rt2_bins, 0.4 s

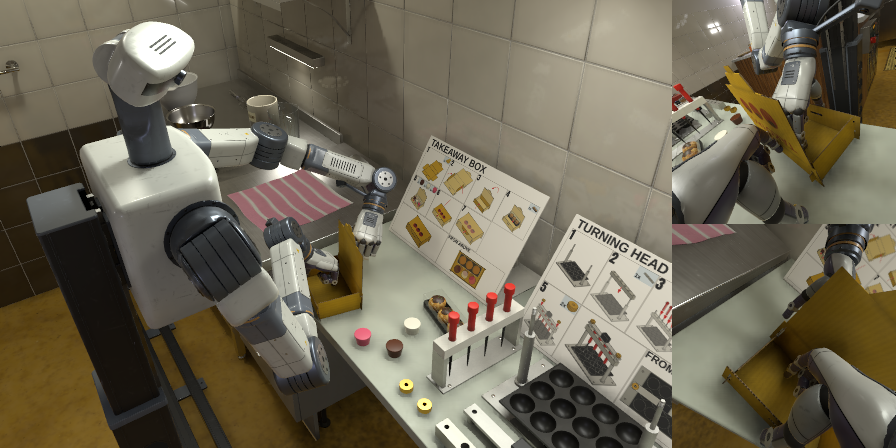R 387 93 20, -9 0 -100, 100 0 -9, 50, tips 15 1 125, 15 89 126, 6 44 74, -9 40 66, -21 40 59. L 500 113 43, -34 6 -94, 60 78 -17, 53, tips 15 0 124, 14 -93 125, 6 -43 74, -10 -40 66, -22 -39 59. Base. Camera -112 -909 953, 41 73 -55, 85 -52 -6

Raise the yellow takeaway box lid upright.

0 134 127 130 128 128 127 117 127 128 128 127 130 128 128 128 128 128 128 128 128 128 128 121 129 128 128 128 128 109 128 128 128 128 127 128 128 128 128 128 128 128 128 128 128 128 128 128
